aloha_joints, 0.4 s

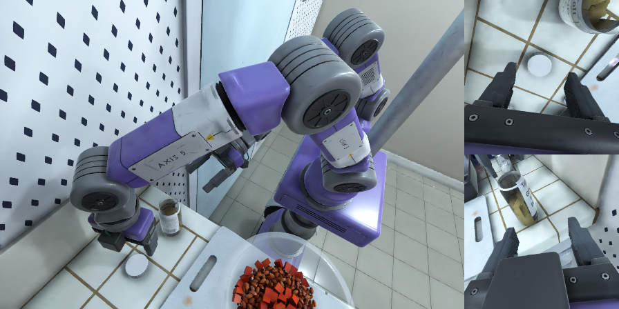R joints -69 61 -25 115 -29 -48 25, 345 322 93, 30 86 -40, 93 -35 -6, 72. L joints 26 24 -24 86 -5 58 61, 355 541 104, 0 0 -100, -96 -28 1, 68. Torso joints 254. Camera 141 632 600, 25 -63 -73, -86 -49 13
[0.458, 0.422, -0.420, 1.495, -0.081, 1.006, 1.064, 0.72, -1.205, 1.059, -0.433, 2.009, -0.502, -0.844, 0.436, 0.77, 0.254]

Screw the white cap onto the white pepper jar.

[0.476, 0.472, -0.481, 1.492, -0.006, 0.949, 1.291, 0.72, -1.167, 1.318, -0.382, 1.823, -0.440, -1.155, 0.322, 0.77, 0.255]
